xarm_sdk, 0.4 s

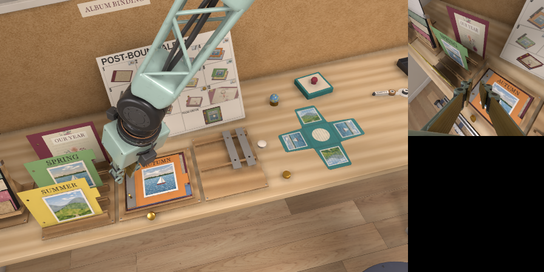R 827 -470 99, 39 -23 -89, -82 -53 -22, 22. Base. Camera 634 46 778, -5 -65 -76, -98 19 -11
arm.set_servo_cartesian([827.2, -470.4, 98.7, -166.0, -23.4, -62.8])
arm.set_gripper_position(108)
base.move(0.0, 0.0, 0.0)

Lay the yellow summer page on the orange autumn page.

arm.set_servo_cartesian([830.8, -456.4, 114.7, -168.6, -46.0, -42.0])
